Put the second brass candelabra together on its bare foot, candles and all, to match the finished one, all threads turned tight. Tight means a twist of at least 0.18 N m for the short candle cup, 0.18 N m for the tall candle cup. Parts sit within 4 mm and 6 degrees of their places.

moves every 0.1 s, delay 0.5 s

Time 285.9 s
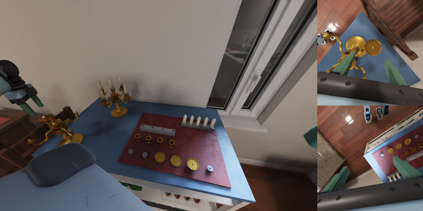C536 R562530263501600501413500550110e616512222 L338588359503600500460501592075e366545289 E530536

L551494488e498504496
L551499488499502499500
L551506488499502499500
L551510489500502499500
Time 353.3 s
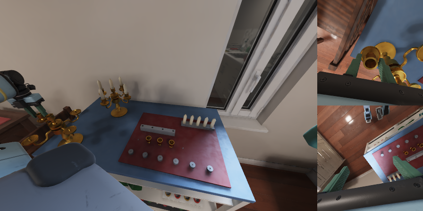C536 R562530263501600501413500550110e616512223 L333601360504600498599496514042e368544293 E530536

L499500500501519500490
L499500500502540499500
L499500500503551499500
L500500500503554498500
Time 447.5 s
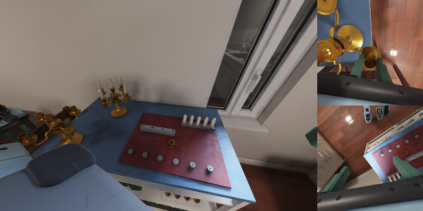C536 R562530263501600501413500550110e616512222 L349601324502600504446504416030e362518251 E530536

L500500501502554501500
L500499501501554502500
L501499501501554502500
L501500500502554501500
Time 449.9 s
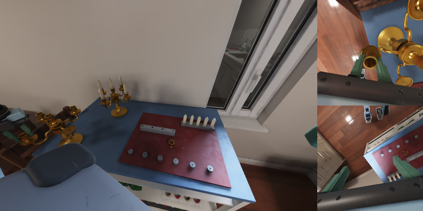C536 R562530263501600501413500550110e616512223 L349601324501600503561496579030e358534247 E530536

L499500499
L499496499
L500485500
L505476501500499500508
L518476502499496500500
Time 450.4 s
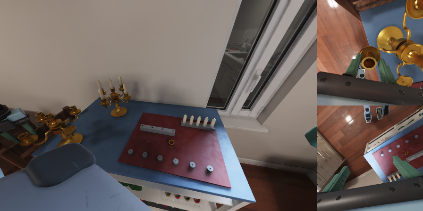C536 R562530263501600501413500550110e616512223 L349601324501600504562496578043e358534247 E530536

L531483503499494500500
L543493504500492500500
L550501505500490500500e500499508
L553507506499489499500e499502514
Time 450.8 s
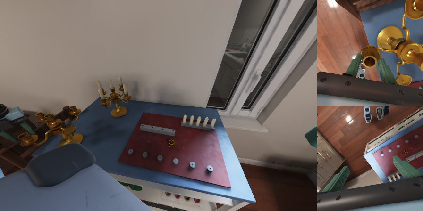C536 R562530263501600501413500550110e616512223 L349598324501600504562496578043e358533246 E530536

L553510506499488499500
L552512505500488500500
L552513505500488500500
L552513506500488499500
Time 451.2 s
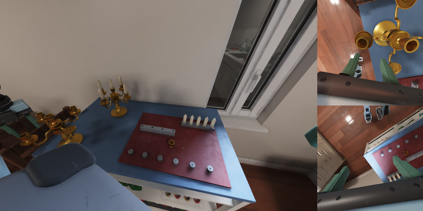C536 R562530263501600501413500550110e616512223 L362591326501600504555496583051e359530247 E530536

L551513505499489499500e503511535
L551513505500489500500e505514538
L551513506500489500500e507516541
L552513506500489499500
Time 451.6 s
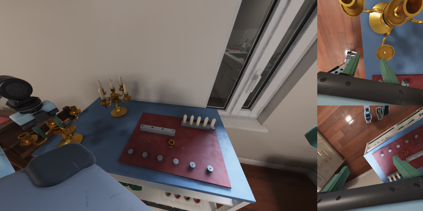C536 R562530263501600501413500550110e616512223 L385595328501600503540497592051e358530254 E530536

L552513506500489499500
L551513505500489500500
L551513505500489500500
L552513506500488500500
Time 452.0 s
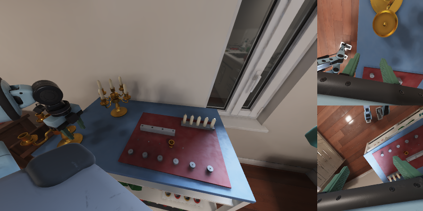C536 R562530263501600501413500550110e616512223 L408600331500600503524497597051e360534269 E530536

L552513506500488500500
L552513506500489500500
L551513506500489499500e540525536
L551512506500489499500e544521533
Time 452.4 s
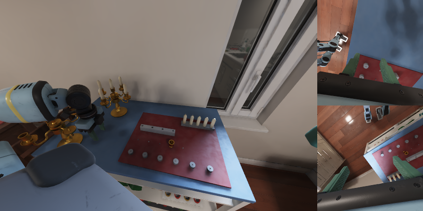C536 R562530263501600501413500550110e616512223 L430606333500600503507497600051e366543290 E530536

L552512505500489500500
L552513505500489500500
L552514505500489500500
L552513505500489500500
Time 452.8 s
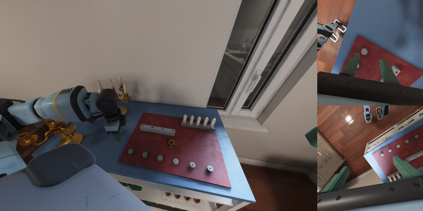C536 R562530263501600501413500550110e616512223 L453612336500600502490498599051e381557309 E530536

L552513506500489499500
L551513506500489499500
L550513505500489500500
L548514505500489500500
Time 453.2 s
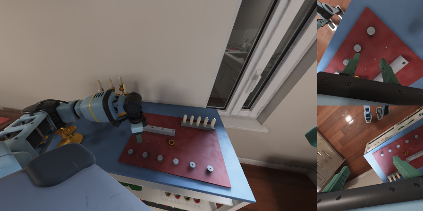C536 R562530263501600501413500550110e616512223 L476618338500600501473499596051e401566322 E530536

L541515505500490499500
L527516503e526505499
L514514502501499500500
L505507501
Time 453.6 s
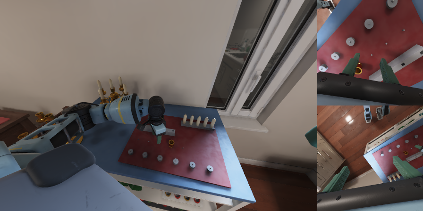C536 R562530263501600501413500550110e616512223 L499624341500600500457500590051e423574329 E530536

L501502500
L500500500500500499500
hold
L500503500
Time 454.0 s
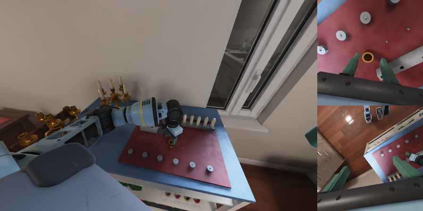C536 R562530263501600501413500550110e616512223 L516630342499600500445500584051e441578329 E530536

L500511500500499499500
L500517499500499498500
L500518500
L500514500
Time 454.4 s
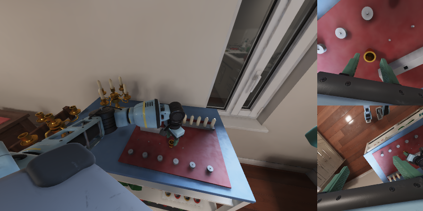C536 R562530263501600501413500550110e616512223 L518632343499600501445499584051e442578329 E530536

L500508500
hold
hold
L500500500500500500460
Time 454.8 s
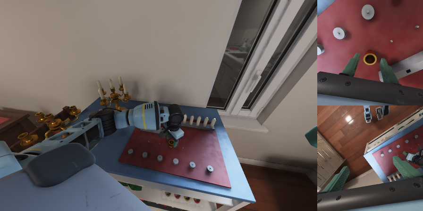C536 R562530263501600501413500550110e616512223 L518636343501600500445500583051e442580328 E530536

L500500500500500500460
L500500500500500500460
L500499500500500500469
hold
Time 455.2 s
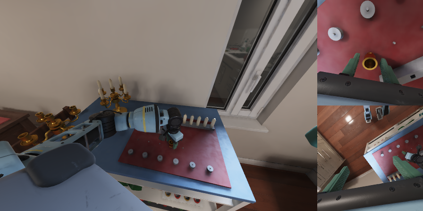C536 R562530263501600501413500550110e616512223 L518640343501600500445500583051e441582327 E530536

hold
hold
hold
L500488500
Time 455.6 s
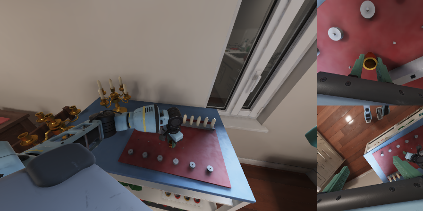C536 R562530263501600501413500550110e616512223 L518640343502600501445500583030e442582327 E530536

L498477500
L491474500500498500500
L481477499500495500500
L469480500500489500500
L460482500500484501500e463490500
L454484499499483501500e457489498
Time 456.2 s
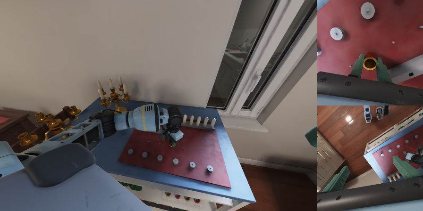C536 R562530263501600501413500550110e616512222 L518636343502600501445500583030e441581327 E530536

L451483500499482500500e454488494
L449484500500482501500
L449484500500482501500
L450485499500482501500
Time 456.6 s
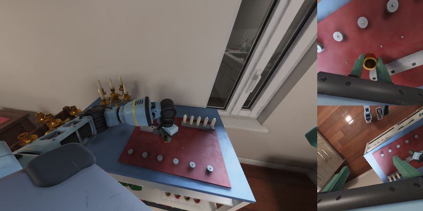C536 R562530263501600501413500550110e616512223 L507627343502600501435500576030e433578329 E530536

L450484500500482500500
L450484500500482500500
L449484500500482501500
L449484500500482501500
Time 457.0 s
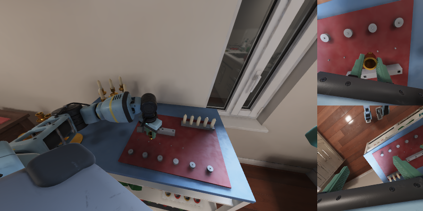C536 R562530263501600501413500550110e616512223 L486620342501600502417500556030e413573326 E530536

L450484500500482500500
L450484499500482500500
L450484499500482501500
L450484500500482501500
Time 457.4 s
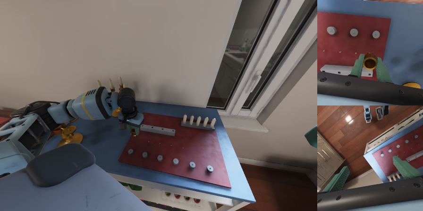C536 R562530263501600501413500550110e616512223 L464613342500600502405499531030e393565318 E530536

L450484500500482500500
L451484500500482500500e480476464
L452485500500482501500
L454486500501482501500
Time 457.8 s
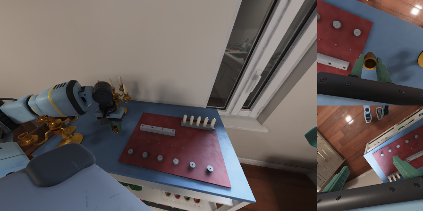C536 R562530263501600501413500550110e616512223 L441606342499600502400499503030e376554305 E530536

L457489499501483501500
L456490500500484500500
L454492500500485500500
L455496500501485501500
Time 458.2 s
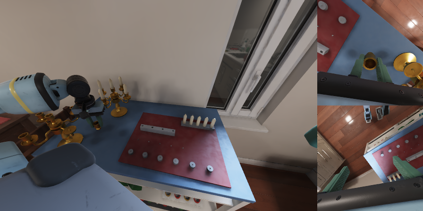C536 R562530263501600501413500550110e616512223 L420599342499600502403499476030e366542289 E530536

L462501500501486501500
L473506500500491500500
L484508500500496500500
L493506500
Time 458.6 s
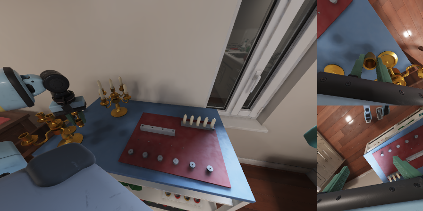C536 R562530263501600501413500550110e616512223 L400594342498600502412499452030e362534276 E530536

L498502500
hold
hold
L503500497e499503497
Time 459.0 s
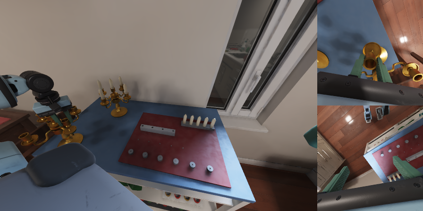C536 R562530263501600501413500550110e616512223 L385595342497600502422499438030e360530269 E530536

L505501494
L504502495
L501503498
hold
hold
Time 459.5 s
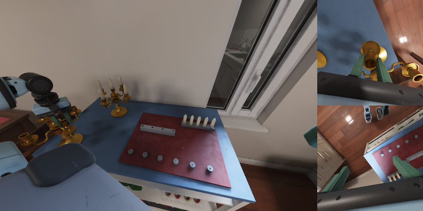C536 R562530263501600501413500550110e616512223 L384597342497600502422499438030e360530268 E530536

hold
hold
L501501500
L501502500
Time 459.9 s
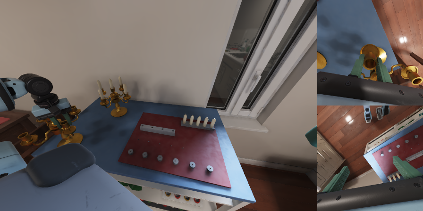C536 R562530263501600501413500550110e616512223 L385597340497600502422499438030e360530267 E530536

L500504500
L500505500
L500505500
L500504500
L500502500
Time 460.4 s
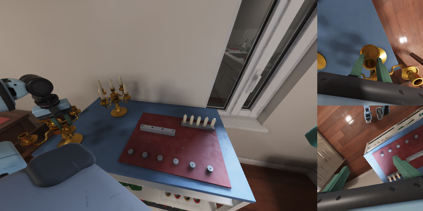C536 R562530263501600501413500550110e616512223 L385598340497600502422499438030e360530267 E530536

hold
hold
L500501500499522500500
L500501500498544500500
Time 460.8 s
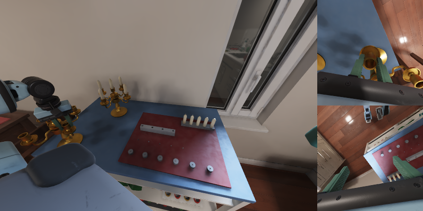C536 R562530263501600501413500550110e616512223 L385600340497600502422499438030e360530268 E530536

L500501500497552500500e499504500
L500501500497553501500
L500501500497553501500
L500501500497553501500e499504501
L500501500497553501500
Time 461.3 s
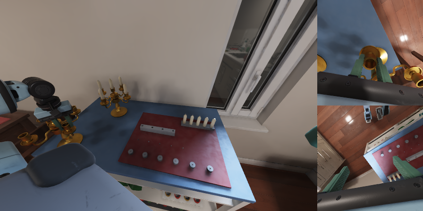C536 R562530263501600501413500550110e616512223 L385600340496600503414498448030e360530268 E530536

L500501500498553501500
L500501500498553502500
L500501500498553502500e500503500
L500501500498554502500
